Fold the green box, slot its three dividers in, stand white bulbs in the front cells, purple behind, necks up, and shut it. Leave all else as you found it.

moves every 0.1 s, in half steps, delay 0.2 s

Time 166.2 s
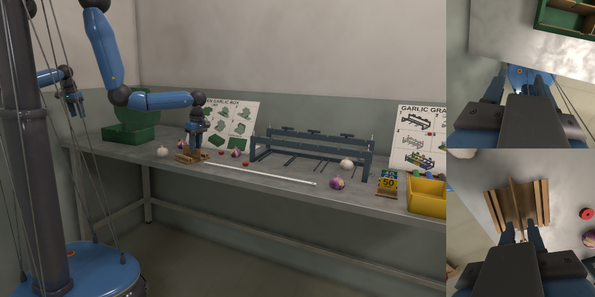C516 R469590578492599507570500571024e396525556 L310563639509598519590500457055e259517564

hold
R499498498500500500476
hold
R500500500
hold
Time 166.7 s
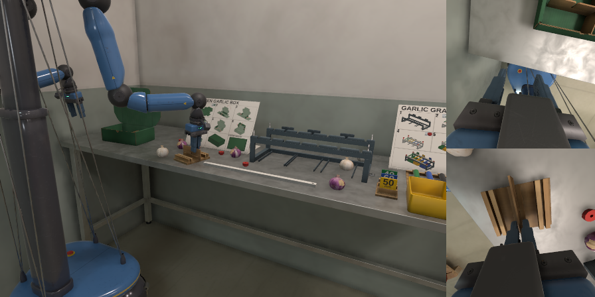C516 R469591578492599508570500571002e396525556 L310563639509598519590500457055e259517564

hold
hold
R500470500
R498440501
R492428506
R482430513500504500500
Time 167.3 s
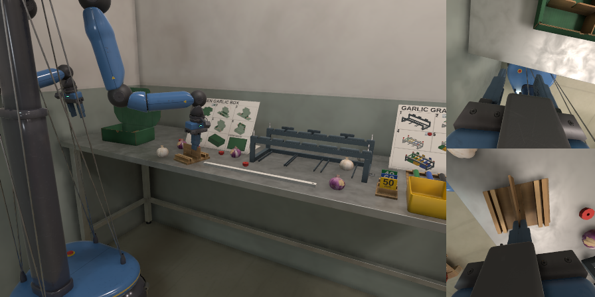C516 R469584578493599508570500571002e395525555 L310563639509598519590500457055e259517564

R460448528500512500500
R434470544500518500500
R412484557500524500500
R398490565501528502500
R395494569501530502500
